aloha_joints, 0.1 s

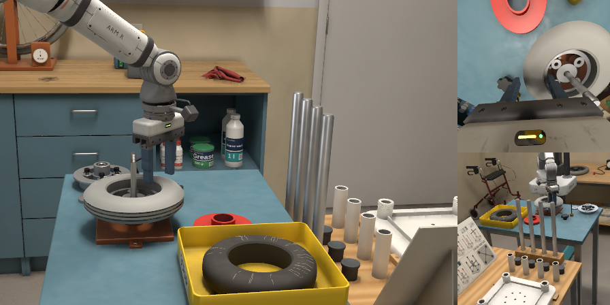R joints -28 40 84 0 55 -107, 602 290 99, 0 0 -100, -71 -71 0, 58. Torso joints 489. Base. Camera 511 -932 534, 18 94 -30, 98 -18 4
[-0.492, 0.700, 1.473, -0.002, 0.963, -1.865, 0.52, 0.489, 0.000, 0.000, 0.000]

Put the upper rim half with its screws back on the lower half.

[-0.517, 0.675, 1.456, -0.002, 1.006, -1.839, 0.52, 0.489, 0.000, 0.000, 0.000]
